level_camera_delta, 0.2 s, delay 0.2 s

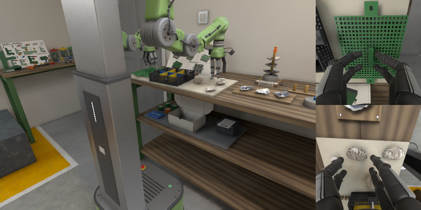R 322 290 1078, 0 100 0, -64 0 -77, 62, tips 18 -66 147, 18 12 156, -18 9 156, -18 -65 146. L -77 290 1480, 0 100 0, -70 0 72, 30, tips 18 23 146, 18 -23 146, -18 -23 146, -18 23 147. Base. Camera 1180, -2 40 92, 100 6 0

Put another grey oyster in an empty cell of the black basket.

R514500505501516500501t500500500i500500500m500500500r500501500 L500500500t500499499i500500500m500500500r500500500 B500500500
